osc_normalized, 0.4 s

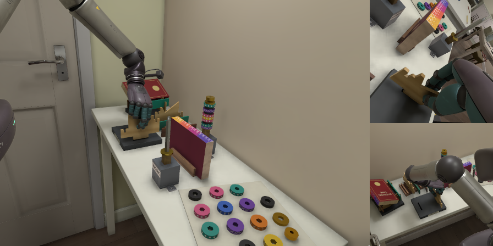R 495 151 76, -17 -6 -98, 15 -99 4, 1, tips 16 38 124, 23 54 125, 7 54 125, -10 43 55, -22 42 50. Camera 325 -567 414, 39 83 -40, 92 -39 8

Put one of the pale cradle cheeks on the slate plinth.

[-0.001, -0.001, -0.055, 0.000, 0.000, 0.000, 1.00, 0.000, 0.000, 0.000, 0.000, 0.000, 0.000, 0.000, 0.000, 0.000, 0.000, 0.000, 0.000, 0.000, 0.000, 0.000]
